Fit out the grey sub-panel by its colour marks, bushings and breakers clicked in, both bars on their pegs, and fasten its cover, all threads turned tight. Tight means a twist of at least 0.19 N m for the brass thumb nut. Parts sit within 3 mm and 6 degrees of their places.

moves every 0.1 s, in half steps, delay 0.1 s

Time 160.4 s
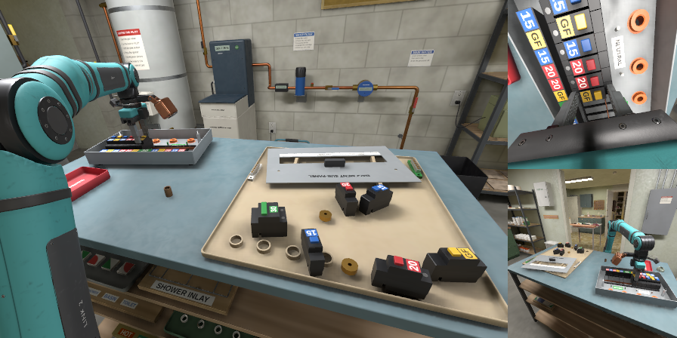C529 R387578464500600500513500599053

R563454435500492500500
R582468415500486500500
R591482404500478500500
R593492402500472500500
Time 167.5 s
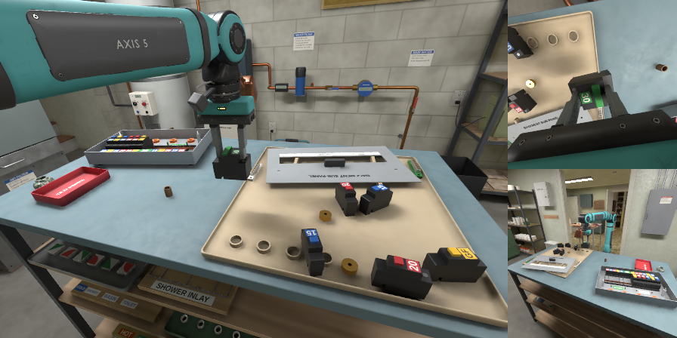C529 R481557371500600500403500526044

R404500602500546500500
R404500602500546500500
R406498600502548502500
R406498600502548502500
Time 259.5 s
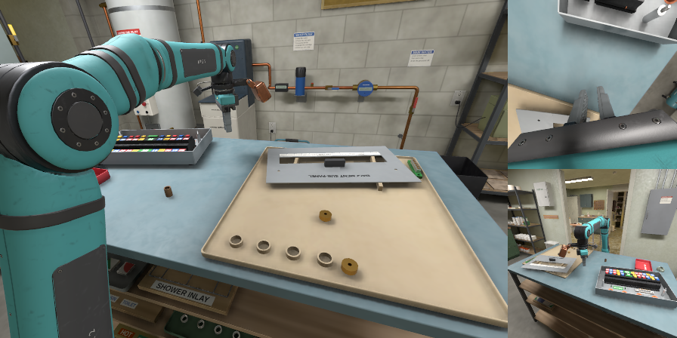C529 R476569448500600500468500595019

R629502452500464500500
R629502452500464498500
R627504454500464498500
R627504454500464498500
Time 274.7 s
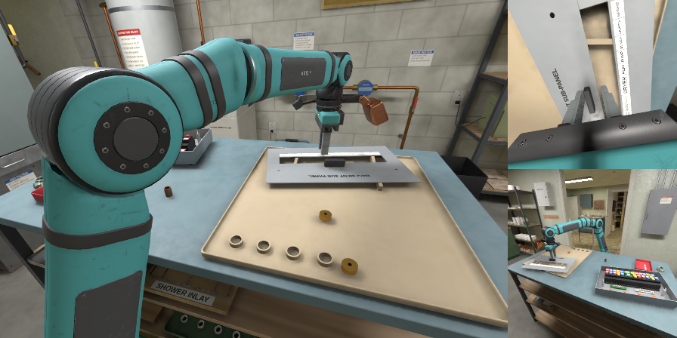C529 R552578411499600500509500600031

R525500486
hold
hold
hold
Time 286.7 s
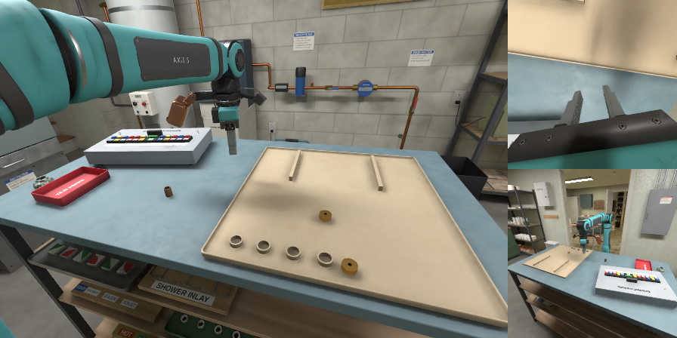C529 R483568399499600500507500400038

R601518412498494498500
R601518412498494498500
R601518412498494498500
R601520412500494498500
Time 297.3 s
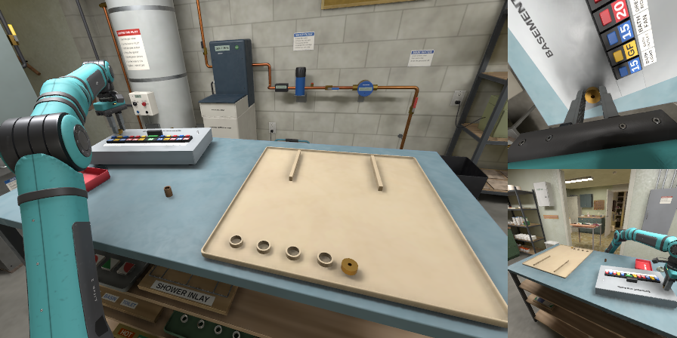C529 R353576486500600500458500409027

R497500492500636500500
R498500494500636500500
R496500494500636500500
R496500496500634500500
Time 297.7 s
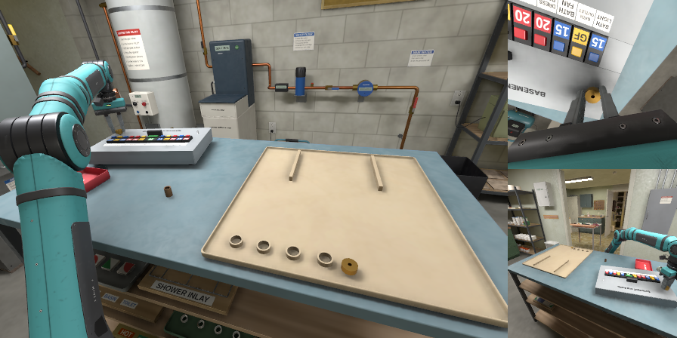C529 R353576485500600500404500471027

R496498496500634500500
R498498498500636500500
R498498498500636500500
R498498500500636500500
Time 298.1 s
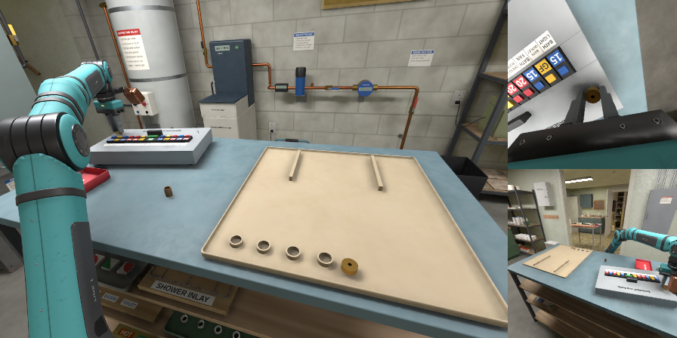C529 R352576485500600500414500551027

R498498500500636500500
R500498500500636500500
R500498500498634500500
R502498502498634500500
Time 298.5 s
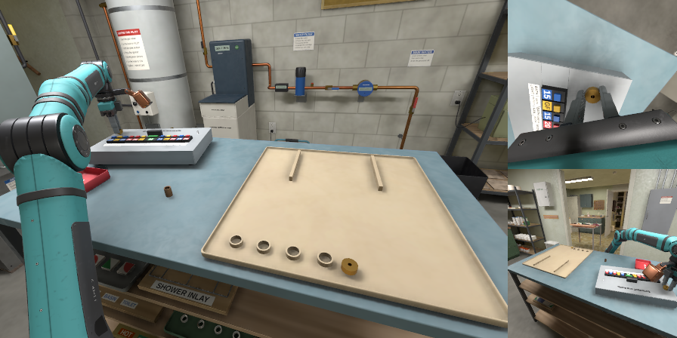C529 R351576486500600500481500598027

R502498502498634500500
R504498500500636500500
R504498500500628500500
R504498498498588500500
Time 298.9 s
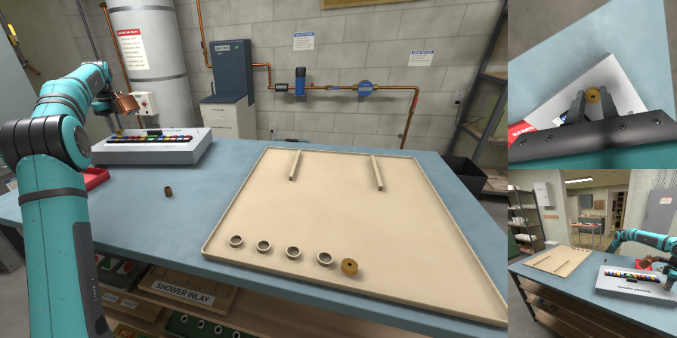C529 R352576487500600500560500580027

R502498498498542500500
hold
hold
R502498496500500500500
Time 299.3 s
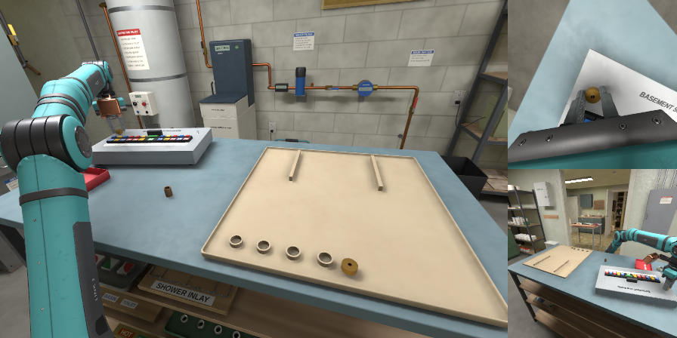C529 R352576487500600500586500551027

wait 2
R502498496500500500510
R502498496500500500509
hold
R500496498
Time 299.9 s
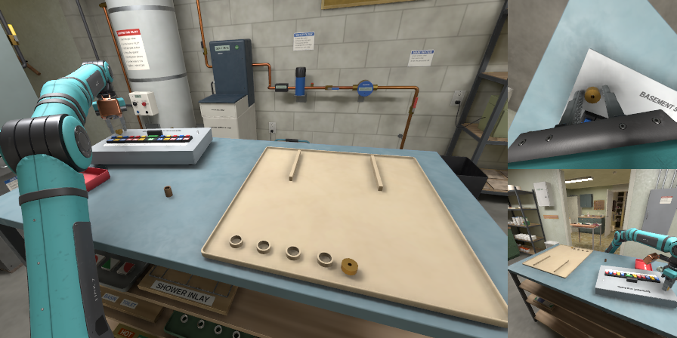C529 R352576487500600500586500551036

R500496498500492500500
R500496498500454500500
R500496496500410500500
R500496496500378500500
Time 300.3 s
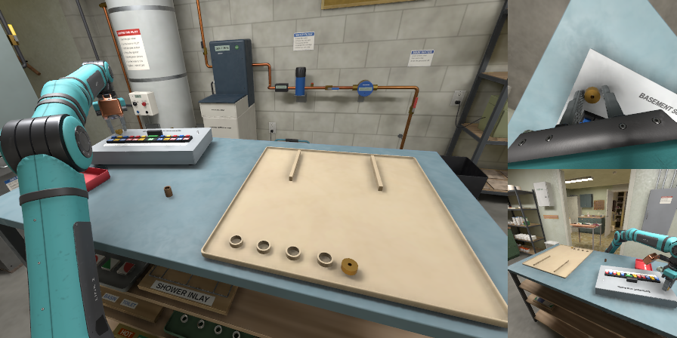C529 R352576487500600500582500557036

R500498496500368500500
R500498496500368500500
R502498496500368500500
R502496496502368500500
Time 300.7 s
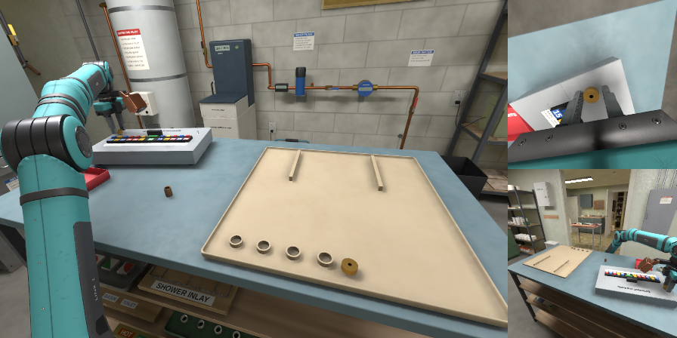C529 R352576487500600499518501598036

R502496496502368500500
R500496496502368500500
R500498496500368500500
R500498496500368500500
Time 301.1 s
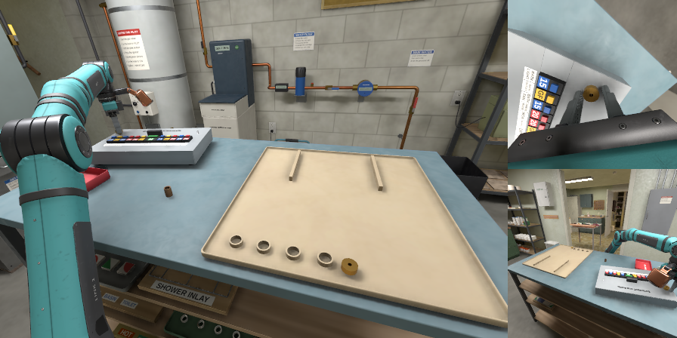C529 R352576486500600500440500580036

R502498496500368502500
R502496496502368502500
R502496496502368502500
R500496496502368502500
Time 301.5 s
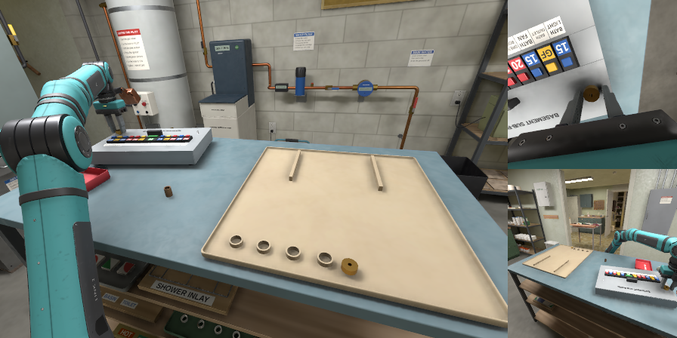C529 R352577486500600499401500511036

R500498498500368500500
R502498498500368500500
R502498498500368500500
R502496496500368502500
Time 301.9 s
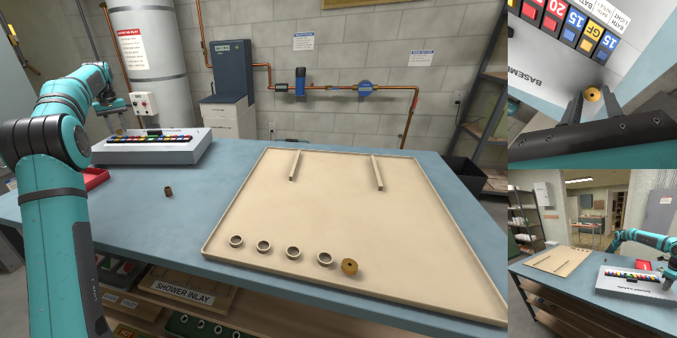C529 R352577486500600500425500434036

R500496496500368500500
R500498496500368500500
R500498496500368500500
R502498496498368500500
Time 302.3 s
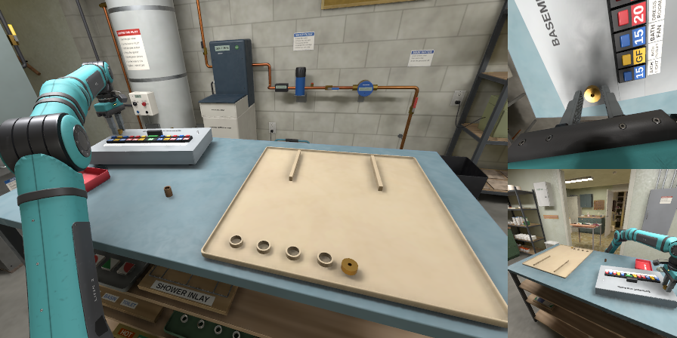C529 R352577486500600500497500400036

R502498498498368500500
R500498498500368500500
R500498498500368500500
R502496496500368500500
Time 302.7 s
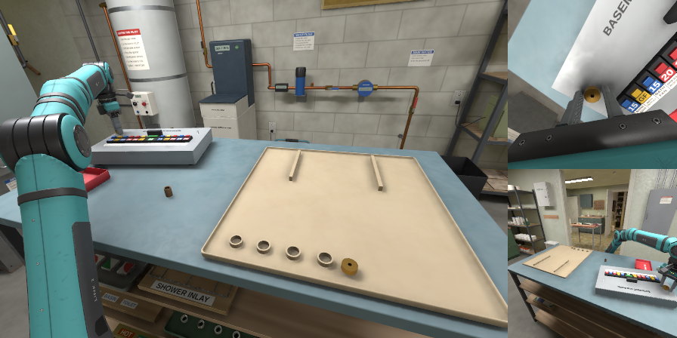C529 R352577486500600500571500430036

R502498496500376500500
R500498496500414500500
hold
R500496496500490498500
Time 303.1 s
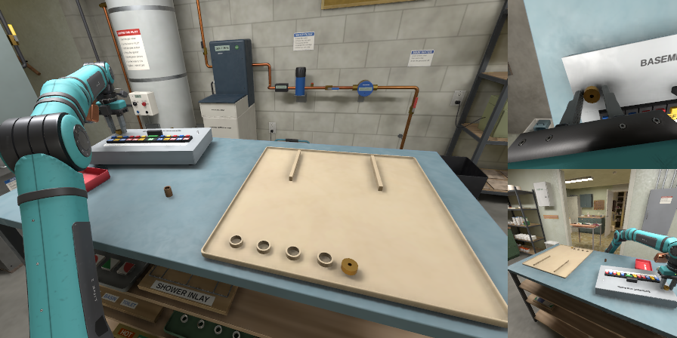C529 R353577486499600500600501497036

R500496498500500498464
hold
hold
hold
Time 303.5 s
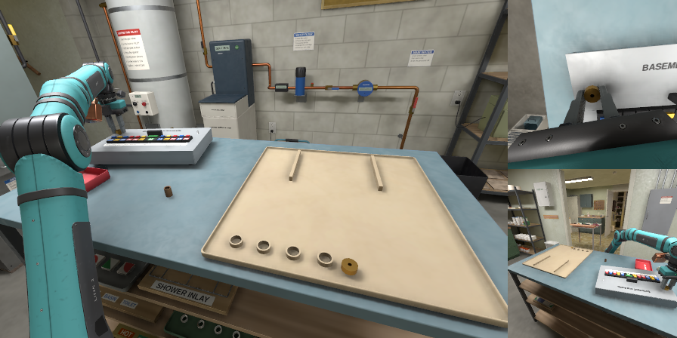C529 R352577486500600500600500502027

R502496498500508500500
R502496498500546500500
R502496498500590500500
R502496496500622500500
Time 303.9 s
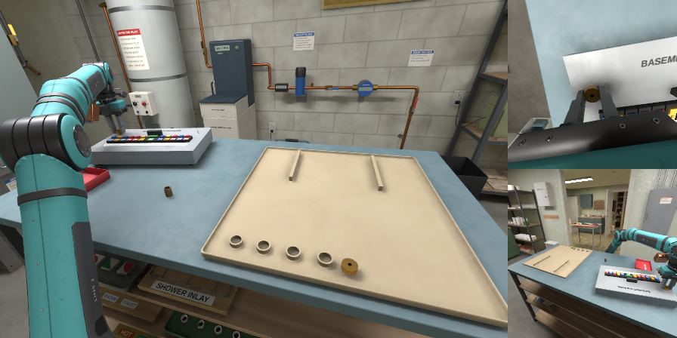C529 R352577486500600500599500487027

R502496496500632500500
R502496496500634500500
R502496496500634500500
R502496496500634500500
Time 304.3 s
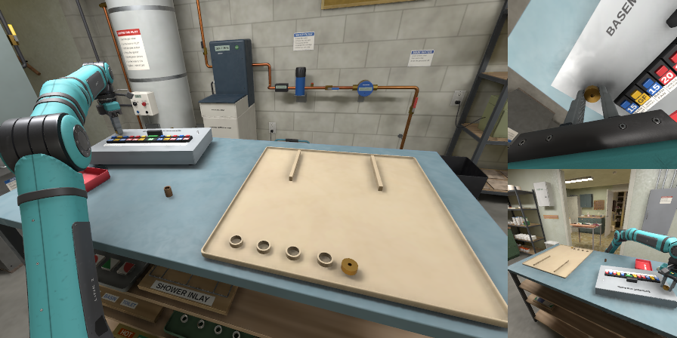C529 R352577486500600500559500419027

R502496496500634500500
R502496496500634500500
R502496496500634500500
R502496496500634500500
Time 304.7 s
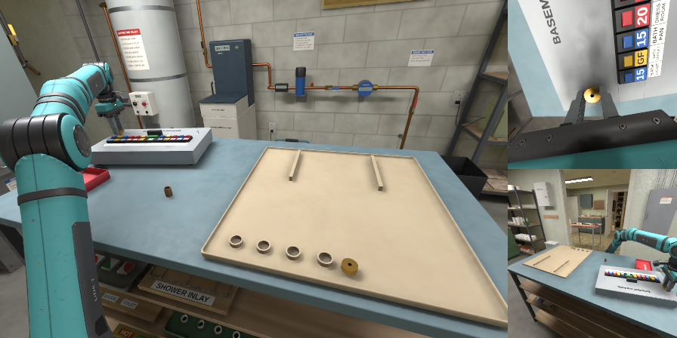C529 R352577486500600500481500402027

R502496496500636500500
R502496496500636500500
R502496496500634500500
R502496496500634500500
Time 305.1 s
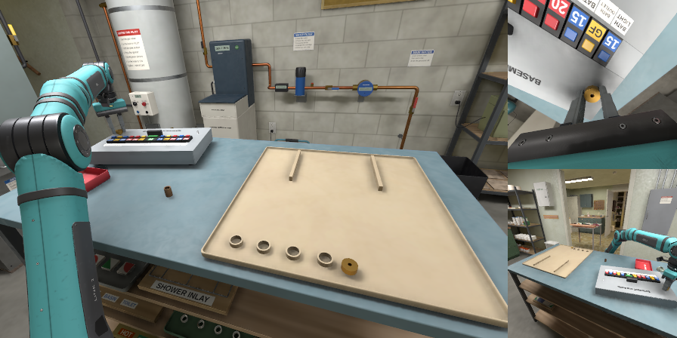C529 R352577486500600500414500448027

R502496494500634500500
R502496494500634500500
R502496494498634500500
R502496494498634500500
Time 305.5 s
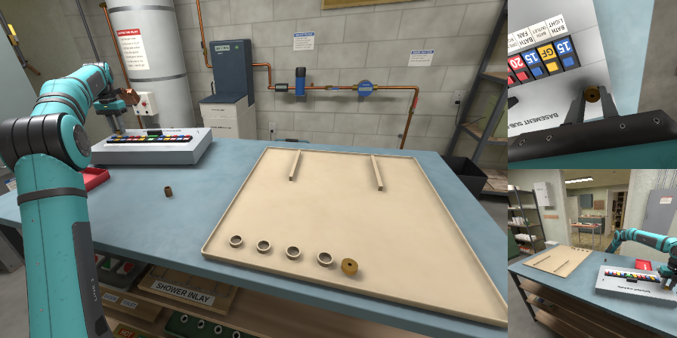C529 R352577486500600500404500528027

R502496494500634500500
R500496496500634500500
R500496496498634500500
R500496496500634500500
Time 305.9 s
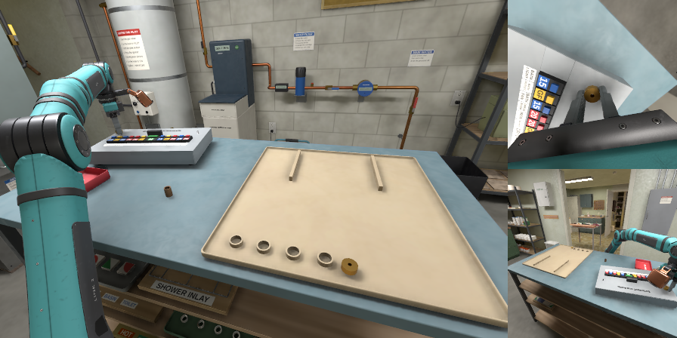C529 R353577486500600500456500590027

R500496496500634500500
R500496496500632500500
R500496496500632500500
R500496496500632500500
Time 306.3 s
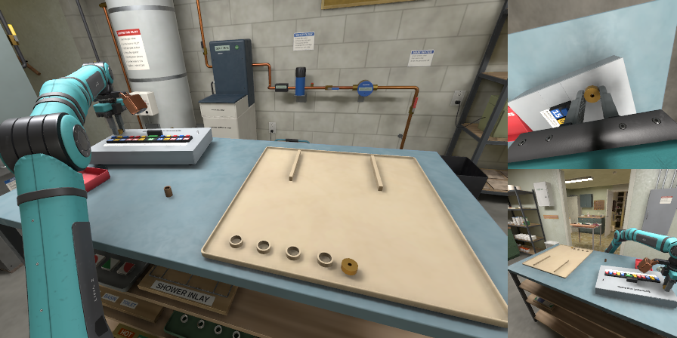C529 R353577486500600500537500593027

R500496496500626500500
R500496498500588500500
hold
hold
